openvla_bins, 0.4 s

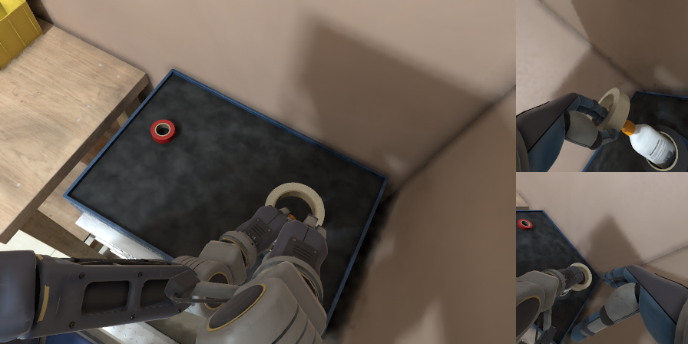R 29 111 456, -8 42 90, 48 -78 41, 81, tips 13 -10 103, 18 89 104, 3 90 105, -11 90 102. L 37 104 662, 21 12 97, -66 75 5, 14, tips 13 -24 104, 20 -51 105, 5 -51 106, -8 -35 47. Camera 850, 8 -42 -90

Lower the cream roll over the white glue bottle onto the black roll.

128 128 128 128 128 128 255 128 128 128 128 128 128 128 128 128 128 128 128 127 132 136 128 127 128 1 128 128 128 128 128 128 128 128 128 128 128 128
